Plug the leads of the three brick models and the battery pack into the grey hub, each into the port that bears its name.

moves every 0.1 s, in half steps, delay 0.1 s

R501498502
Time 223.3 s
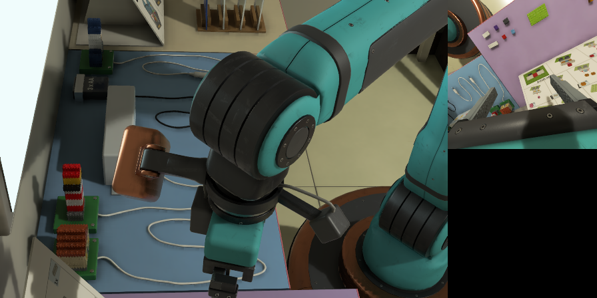C543 R513642352500600500480500402110

R503496510500494500500
R501496526500486503493
R501498556499468506500
R498500587500448510492
R497504613499426513500
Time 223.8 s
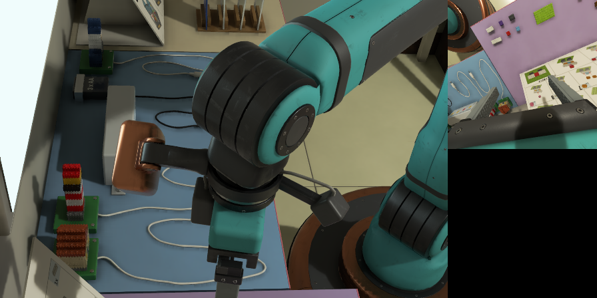C543 R513643358498600500491499400095

R497506627498410514493
R499510633496400515500
R500514635494396516492
R500518632492398516500
R501522629489400513500
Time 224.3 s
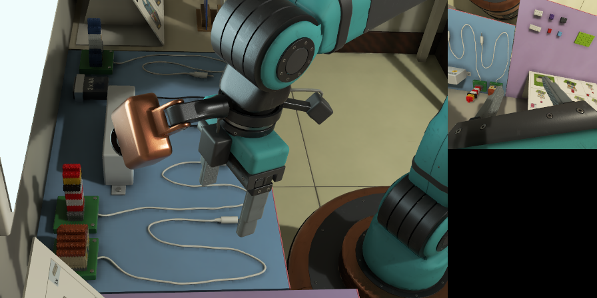C543 R512645384490599493556499417080

R502526624488404511493
R502530621489406508500
R503532618487408506493
R502536616486408505500
R503540615485408503492
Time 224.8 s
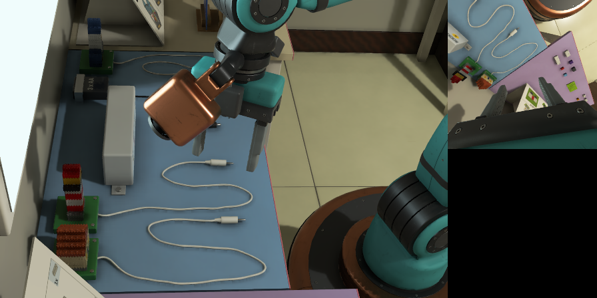C543 R513652410495597478596499473066

R503548618487406502500
R504554620487402499493
R504562623487398495500
R504570623487396492493
R502580621487396489500
